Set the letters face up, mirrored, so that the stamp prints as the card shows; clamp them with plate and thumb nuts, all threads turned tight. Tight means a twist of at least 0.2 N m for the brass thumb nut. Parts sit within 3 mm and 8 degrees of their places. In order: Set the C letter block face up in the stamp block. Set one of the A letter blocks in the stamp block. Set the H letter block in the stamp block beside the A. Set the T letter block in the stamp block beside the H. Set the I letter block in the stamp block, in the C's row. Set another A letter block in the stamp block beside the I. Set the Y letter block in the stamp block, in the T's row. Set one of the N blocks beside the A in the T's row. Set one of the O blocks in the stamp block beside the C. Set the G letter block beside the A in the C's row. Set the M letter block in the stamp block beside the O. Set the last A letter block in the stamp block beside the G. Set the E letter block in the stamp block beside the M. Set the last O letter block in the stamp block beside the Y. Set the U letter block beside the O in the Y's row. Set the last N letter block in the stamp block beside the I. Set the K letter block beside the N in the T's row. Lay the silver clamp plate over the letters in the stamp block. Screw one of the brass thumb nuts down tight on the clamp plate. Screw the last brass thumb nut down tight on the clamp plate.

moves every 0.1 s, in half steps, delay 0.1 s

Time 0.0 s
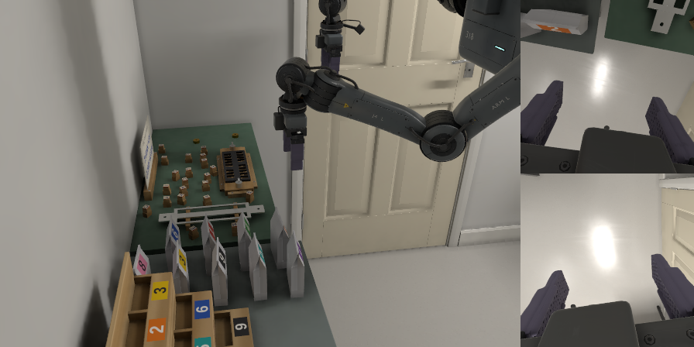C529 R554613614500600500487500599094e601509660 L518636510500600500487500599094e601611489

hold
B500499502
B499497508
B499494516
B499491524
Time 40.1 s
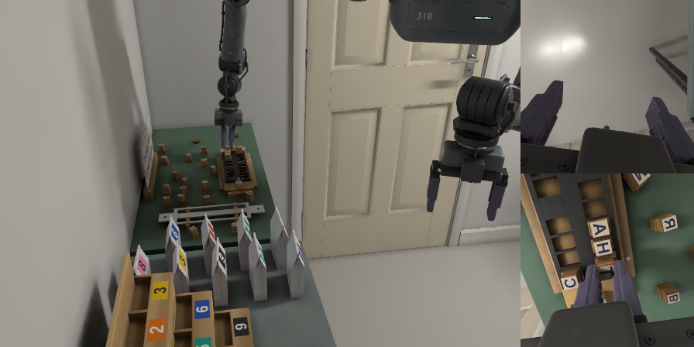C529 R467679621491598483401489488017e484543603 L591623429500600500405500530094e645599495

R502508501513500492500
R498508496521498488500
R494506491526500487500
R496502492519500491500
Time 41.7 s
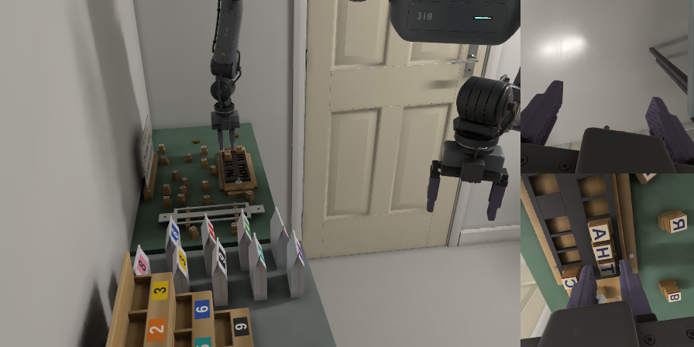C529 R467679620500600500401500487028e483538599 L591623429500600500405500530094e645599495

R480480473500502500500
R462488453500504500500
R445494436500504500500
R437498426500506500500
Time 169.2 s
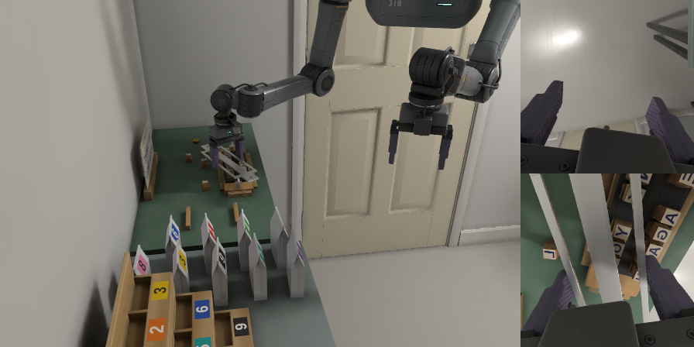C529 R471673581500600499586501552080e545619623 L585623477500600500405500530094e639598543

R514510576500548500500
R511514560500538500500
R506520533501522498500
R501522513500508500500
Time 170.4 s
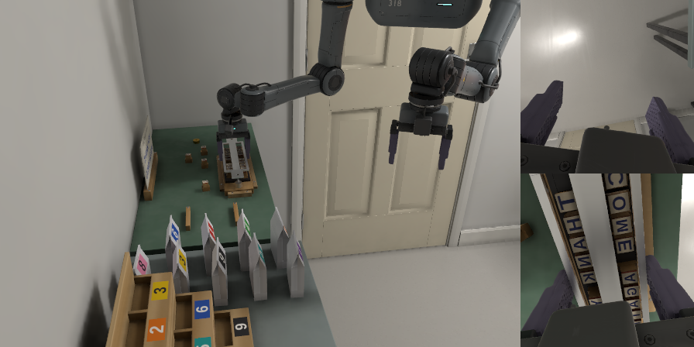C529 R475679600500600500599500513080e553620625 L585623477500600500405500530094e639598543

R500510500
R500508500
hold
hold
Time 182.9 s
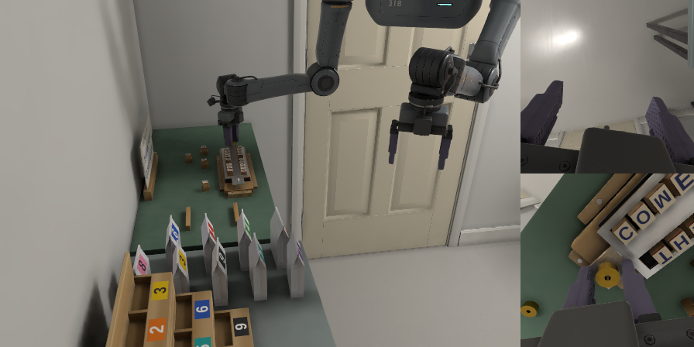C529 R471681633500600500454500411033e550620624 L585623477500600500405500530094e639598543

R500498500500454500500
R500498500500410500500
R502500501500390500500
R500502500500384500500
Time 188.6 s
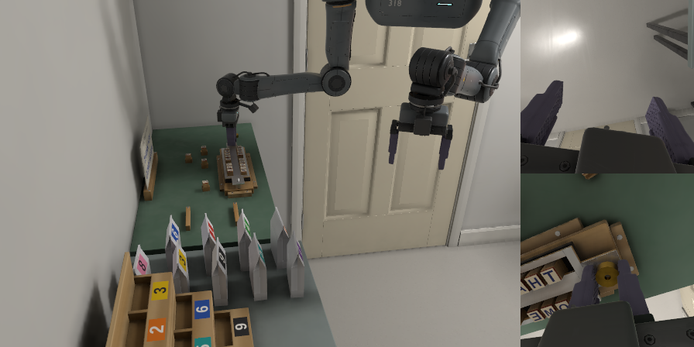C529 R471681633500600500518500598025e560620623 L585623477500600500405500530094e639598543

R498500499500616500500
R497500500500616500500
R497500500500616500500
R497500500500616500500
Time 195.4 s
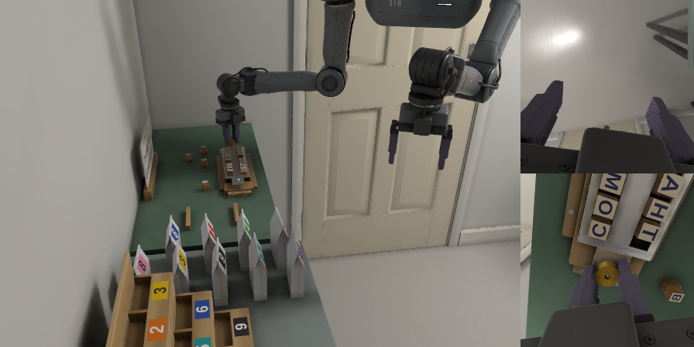C529 R471681633500600500412500452025e557620622 L585623477500600500405500530094e639598543

R500500497500620500500
R500500497500620500500
R500500497500618500500
R500500497500618500500
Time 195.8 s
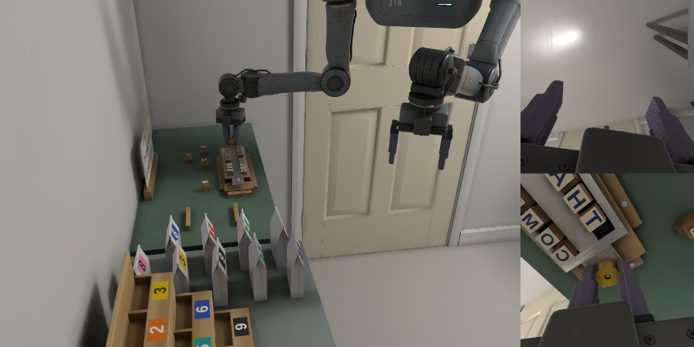C529 R471681633500600500408500539025e560620623 L585623477500600500405500530094e639598543

R498500499500618500500
R497500498500618500500
R497500498500618500500
R497500498499618502500
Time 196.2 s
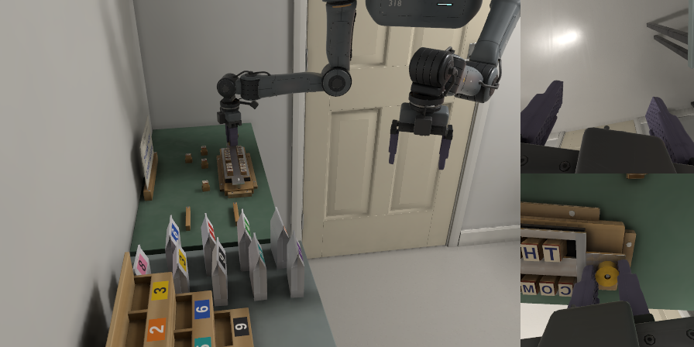C529 R471681633500600500473500596025e561620623 L585623477500600500405500530094e639598543

R498500499499618502500
R497500500500618500500
R497500500500618500500
R497500500500620500500
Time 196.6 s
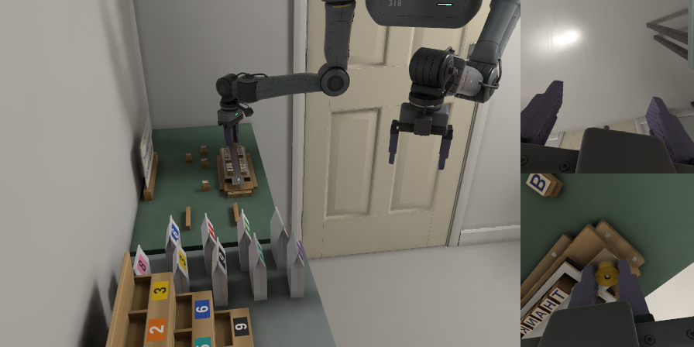C529 R471681633500600500558500582025e558620624 L585623477500600500405500530094e639598543

R497500500500620500500
R497500500500618500500
R499500502500618500500
R499500502500618500500
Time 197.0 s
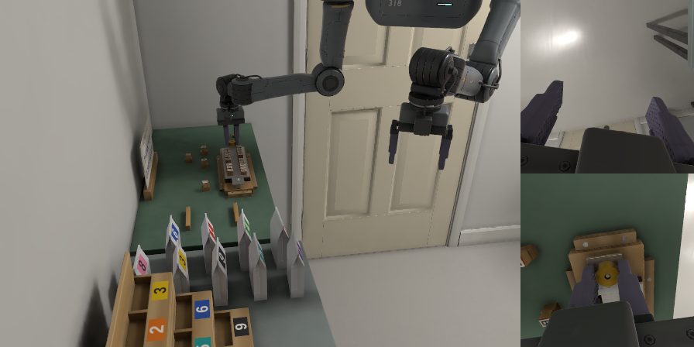C529 R471681633500600500600500506025e554620624 L585623477500600500405500530094e639598543

R499500502500618500500e482498497
R499500502500618500500e496500499
R500500500500618500500e500500500
R500500500500618500500e499500502
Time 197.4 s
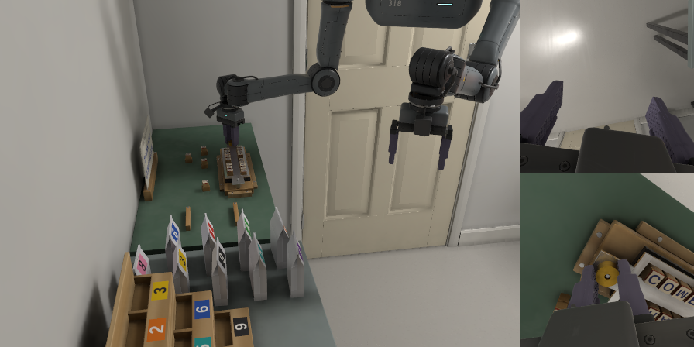C529 R471682633500600500567500425025e550620624 L585623477500600500405500530094e639598543

R500500500500618500500e502500501
R500500500500614500500e500498500
R500500500501604498500e499498502
R501500498501588498510
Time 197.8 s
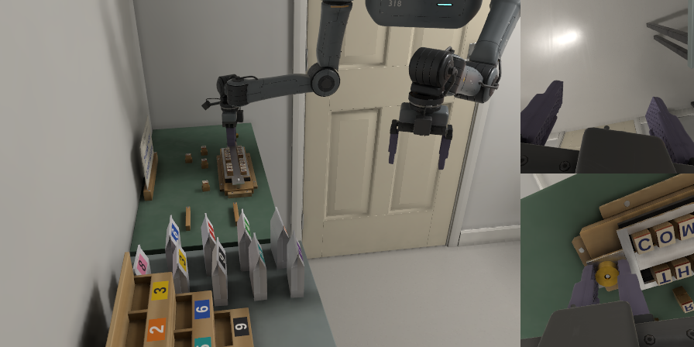C529 R471682633500600500486500401025e550620623 L585623477500600500405500530094e639598543

R501500498500552500508e496500502
R500500497500518500500
hold
hold
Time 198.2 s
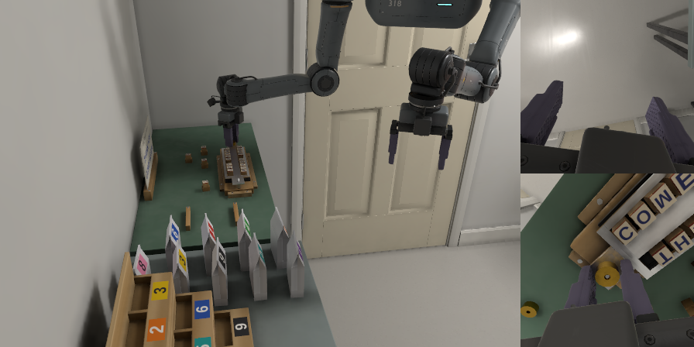C529 R471682633500600500454500411030e549620623 L585623477500600500405500530094e639598543

hold
hold
hold
R499500502500456500500
R499500502500414500500
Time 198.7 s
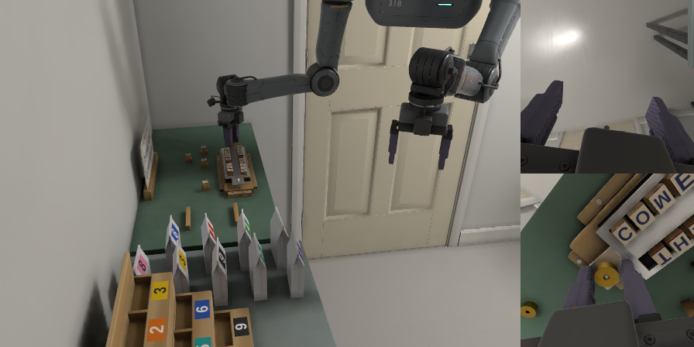C529 R471682633500600500459500409033e549620623 L585623477500600500405500530094e639598543

R502500501500396500500
R503500500500390500500
R500500500500388500500
R500500500500388500500
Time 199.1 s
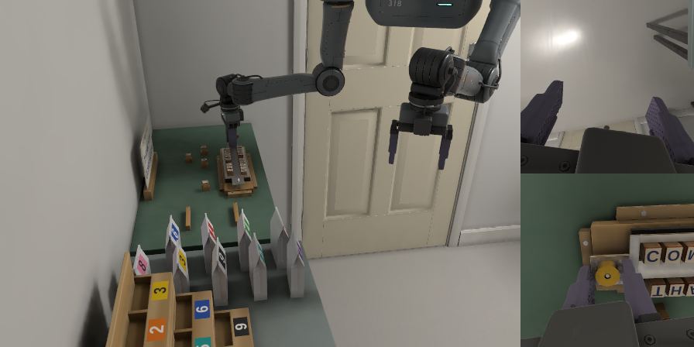C529 R471681633500600500527500404033e554620624 L585623477500600500405500530094e639598543

R498500499499388502500
R500500500499390502500
R501500498500388500500
R500500500500388500500
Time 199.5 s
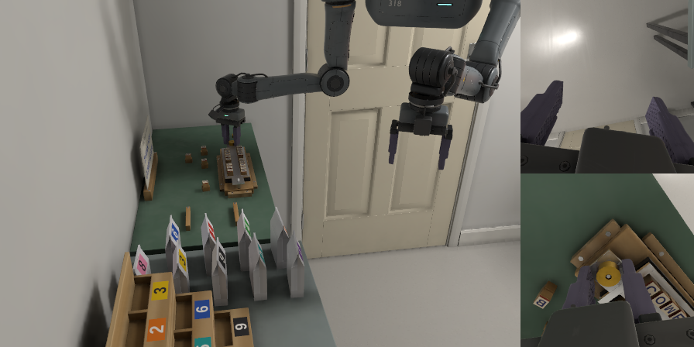C529 R471682633500600500590500457033e558620624 L585623477500600500405500530094e639598543

R500500500498388499500
R500500500498388499500
R500500500499388502500
R500500500499388502500
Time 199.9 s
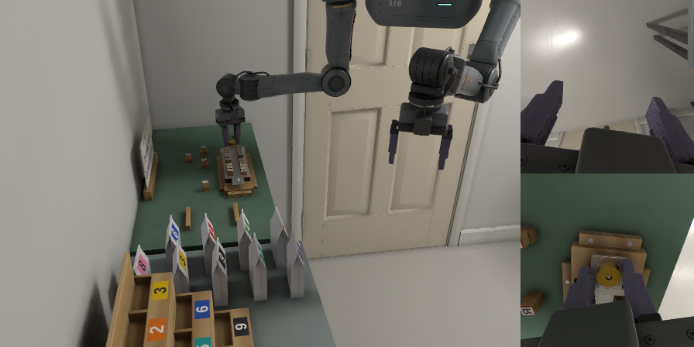C529 R471682633500600500586500550033e560620623 L585623477500600500405500530094e639598543

R500500500500388500500
R498500499500390500500
R500500500500390500500
R500500500500388500500
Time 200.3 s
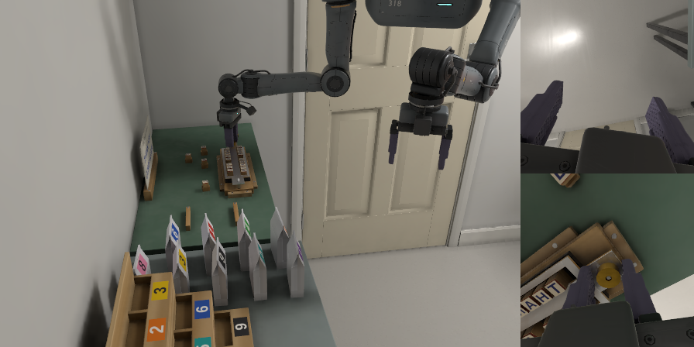C529 R471682633500600500519500598033e560620622 L585623477500600500405500530094e639598543

R500500500500388500500e478500499
R498500499500388500500
R500500500500388500500
R500500500500388500500
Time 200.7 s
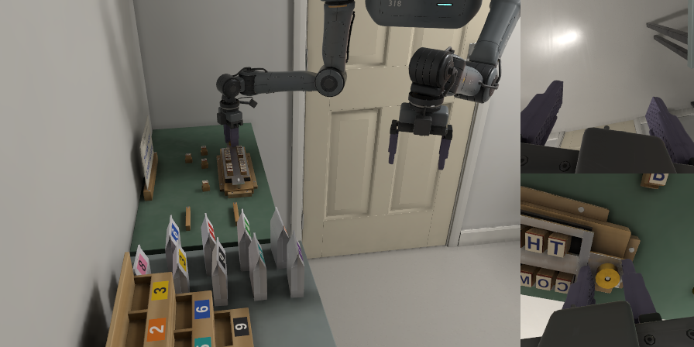C529 R471682633500600500438499579033e557620623 L585623477500600500405500530094e639598543

R500500500498388499500
R500500500500390500500
R500500500500400500500
R502500501501416498482e487498501
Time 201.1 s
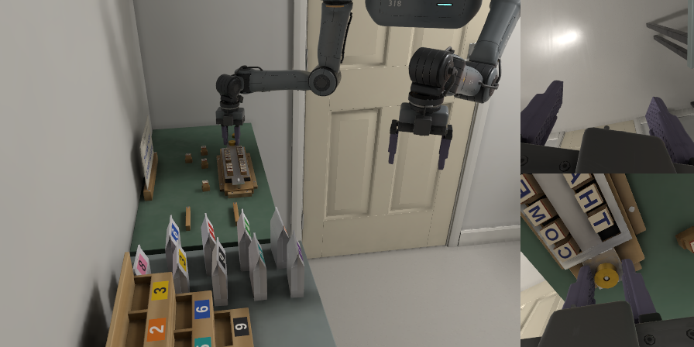C529 R471682633499600500401499516033e552620624 L585623477500600500405500530094e639598543

R498500499500452500500
R501500498500484500500
hold
hold
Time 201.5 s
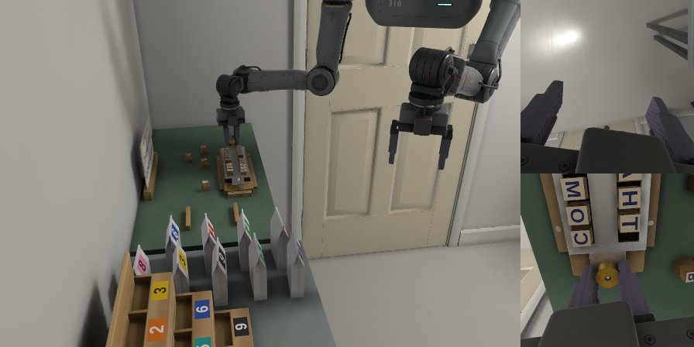C529 R471682633500600500403500475026e550620625 L585623477500600500405500530094e639598543

hold
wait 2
R498500499500544500500
R498500499500588500500
R500500500500606500500
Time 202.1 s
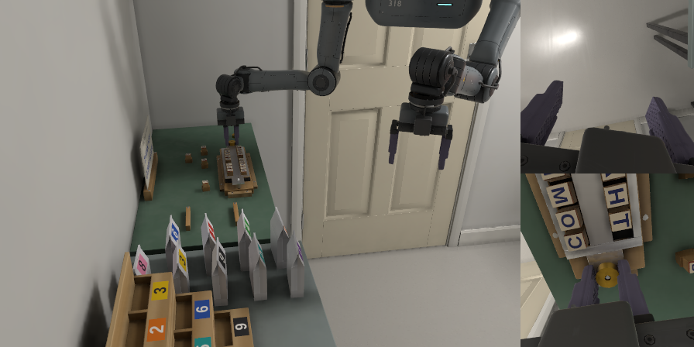C529 R471682633500600500401500489025e551620624 L585623477500600500405500530094e639598543

R500500500500610500500
R500500500500612500500
R500500500500612500500
R500500500500614500500
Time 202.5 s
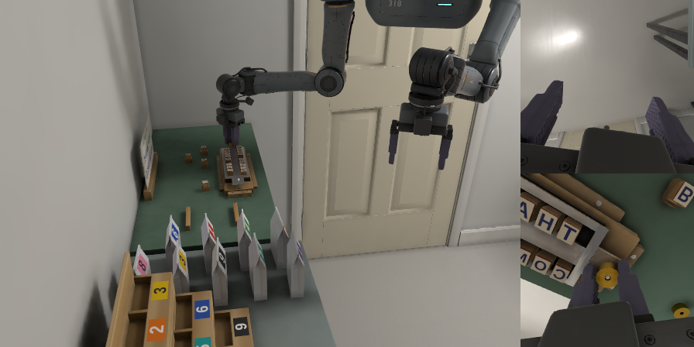C529 R471682633500600500431500573025e556620623 L585623477500600500405500530094e639598543

R500500500500614500500
R500500500500612500500
R500500500500612500500
R500500500500612500500
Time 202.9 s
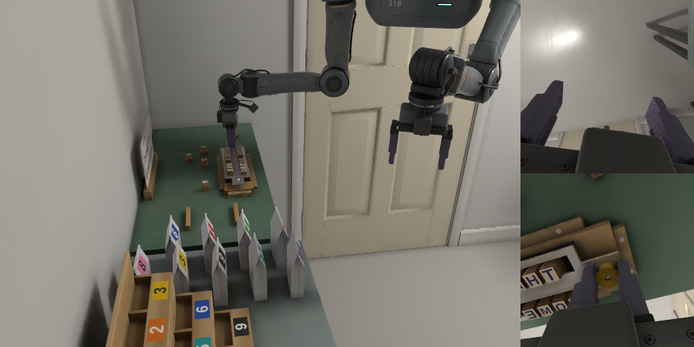C529 R471682633500600500500500600025e559620622 L585623477500600500405500530094e639598543

R500500500500612500500
R500500500500612500500
R498500499500612500500
R498500499500612500500
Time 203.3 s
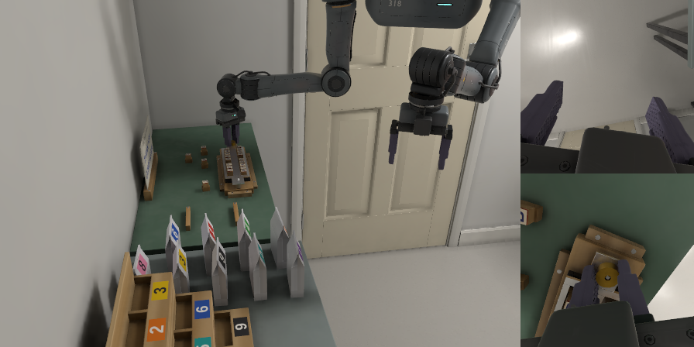C529 R471682633500600500582500557025e560620623 L585623477500600500405500530094e639598543

R498500499500610500500
R498500499500612500500
R498500499500612500500
R498500499500612500500
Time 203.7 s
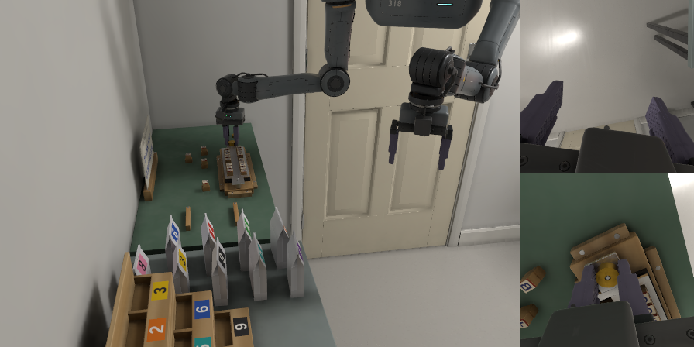C529 R471682633500600500597500475025e559620623 L585623477500600500405500530094e639598543

R498500499500612500500
R498500499500612500500
R498500499500612500500e482498502
R500500500501612498500
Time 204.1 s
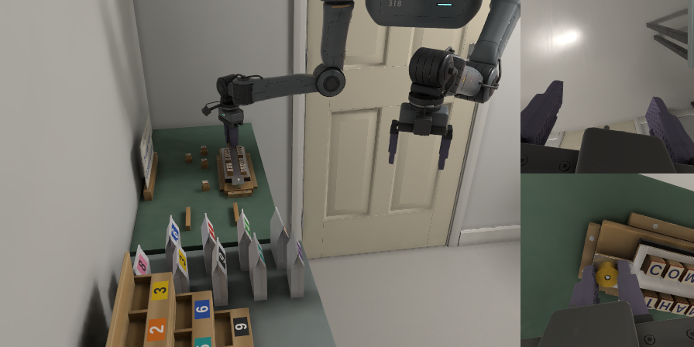C529 R471682633500600500545500411024e555620623 L585623477500600500405500530094e639598543

R500500500500612500500
R500500500500604500500e480498498
R500500500500586500500
R501500498500550500500e494498501
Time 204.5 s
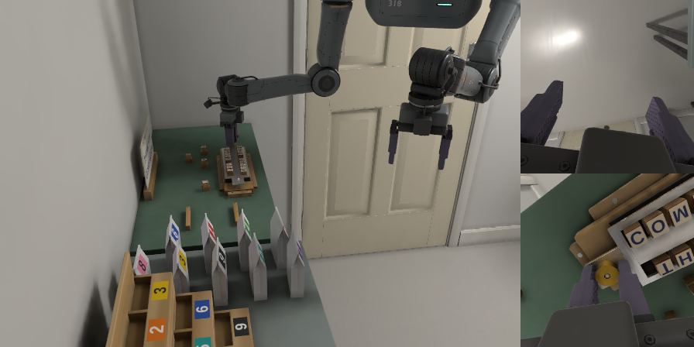C529 R471682633500600500476500403026e550620623 L585623477500600500405500530094e639598543

R498500499500518500500
hold
hold
R500500497500500500510
hold
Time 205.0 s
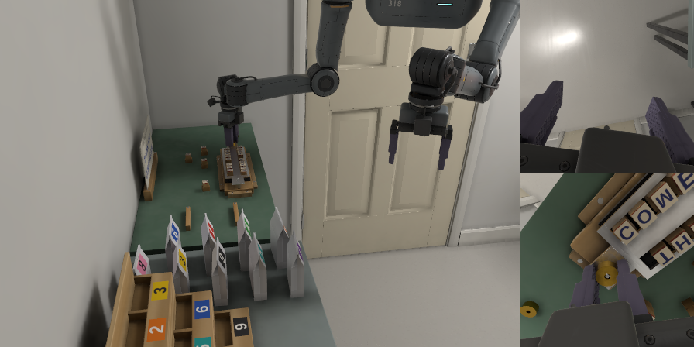C529 R471682633500600500455500411024e549620623 L585623477500600500405500530094e639598543

hold
hold
hold
hold
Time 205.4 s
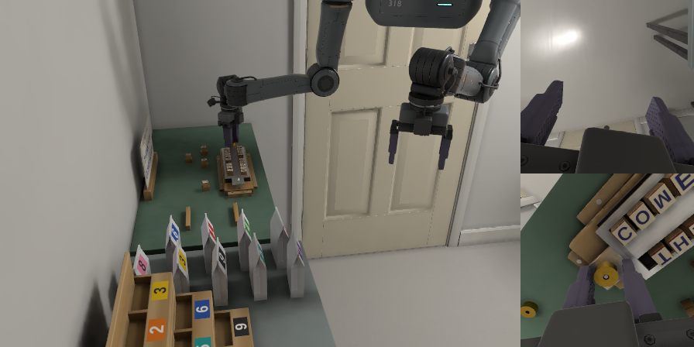C529 R471682633500600500455500411034e549620623 L585623477500600500405500530094e639598543

R500496503
R499482502e505500531
R499470502500496500500e511498550
R500472510500482500500e511498543
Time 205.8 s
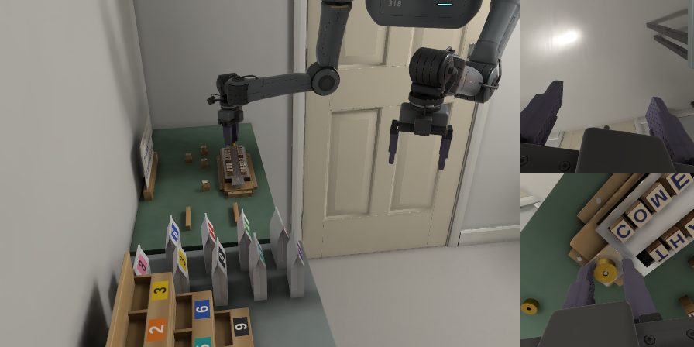C529 R470679633499600500455500411034e550620626 L585623477500600500405500530094e639598543

R501480516498462499500e513498524
R501488526498432499500e517500504
R500496537500408500507e520500492
R501500543500396500500
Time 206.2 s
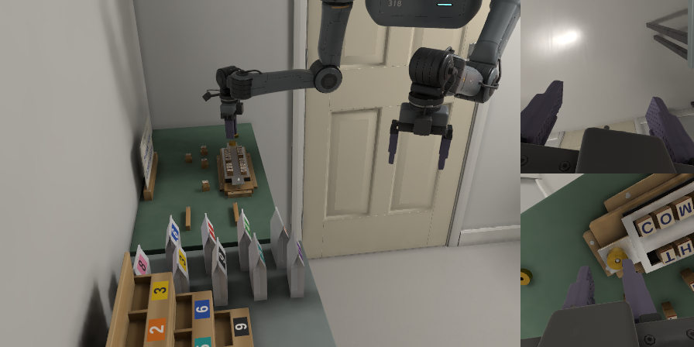C529 R471675637500600500493500400034e553619632 L585623477500600500405500530094e639598543

R501502543500392500500
R500504544500392500500
R500506544500390500500
R500506544499390502500
